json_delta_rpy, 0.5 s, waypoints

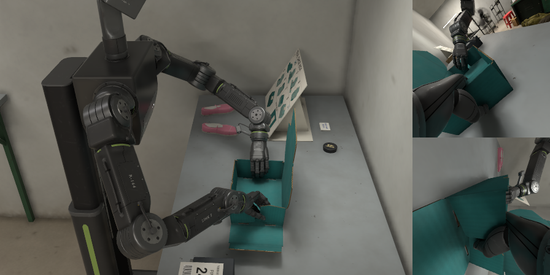R 465 -99 31, 68 -1 -74, 1 100 0, 0, tips 13 32 104, 18 42 106, 5 42 103, -10 40 102, -23 40 92. L 441 129 23, 0 -12 -99, 3 99 -12, 4, tips 12 -32 102, 17 -48 103, 4 -50 103, -10 -50 101, -24 -52 91. Base. Camera 435 -1171 990, -10 84 -53, 99 9 -5

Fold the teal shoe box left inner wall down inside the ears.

{"right": {"position": {"x": -0.2, "y": 0.8, "z": -0.2}, "rotation": {"roll": 0.1, "pitch": 0.2, "yaw": 0.1}, "thumb": {"thumb_x": 7.0, "thumb_y": 33.1, "thumb_z": -19.1}, "index": {"index_x": -3.0, "index_y": -22.7, "index_z": -11.9}, "middle": {"middle_x": -0.6, "middle_y": -6.0, "middle_z": -3.1}, "ring": {"ring_x": 0.8, "ring_y": -4.0, "ring_z": -2.1}, "little": {"little_x": 0.5, "little_y": -1.5, "little_z": -0.6}}, "left": {"position": {"x": -0.7, "y": -1.3, "z": -20.1}, "rotation": {"roll": -0.1, "pitch": 0.2, "yaw": -0.1}, "grip": 0.01, "thumb": {"thumb_x": 3.0, "thumb_y": -16.0, "thumb_z": -6.0}, "index": {"index_x": 0.0, "index_y": 7.0, "index_z": -2.0}, "middle": {"middle_x": 0.3, "middle_y": 0.9, "middle_z": -0.4}, "ring": {"ring_x": -0.1, "ring_y": 0.1, "ring_z": 0.3}, "little": {"little_x": 1.0, "little_y": -0.8, "little_z": 0.2}}}
